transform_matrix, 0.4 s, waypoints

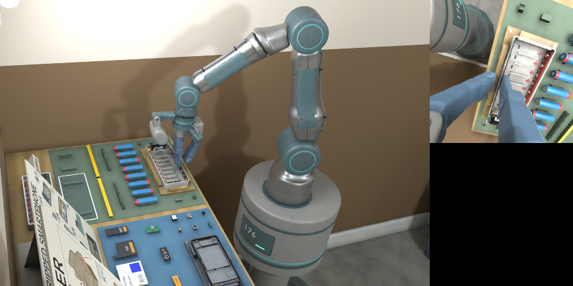R 324 -240 45, 0 0 -100, 93 -37 0, 13. Base. Camera 1198 658 958, -63 -55 -55, -71 69 13
matrix: 0.366 0.931 0.004 0.324 0.931 -0.366 0.000 -0.240 0.001 0.004 -1.000 0.045; gripper: 0.013
base: 0.000 0.000 0.000

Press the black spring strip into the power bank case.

matrix: 0.365 0.931 0.001 0.323 0.931 -0.365 0.000 -0.240 0.000 0.001 -1.000 0.037
